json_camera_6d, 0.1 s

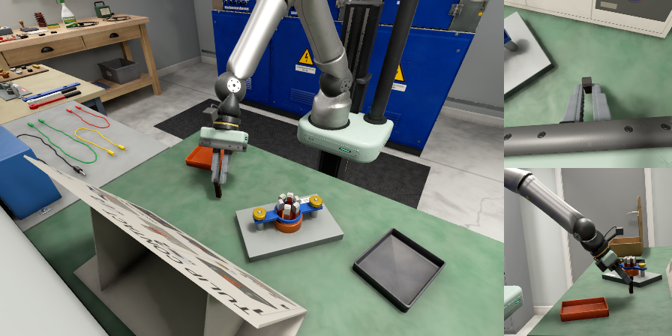R -83 26 662, -13 99 6, -96 -14 22, 11. Camera 486, -2 -79 -62
{"arm": {"position": [-0.083, 0.026, 0.662], "rotation": [-0.226, 0.027, -0.974, -0.965, -0.144, 0.220], "gripper": 0.011}}

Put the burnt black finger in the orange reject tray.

{"arm": {"position": [-0.085, 0.001, 0.655], "rotation": [-0.124, 0.081, -0.989, -0.978, -0.178, 0.108], "gripper": 0.000}}
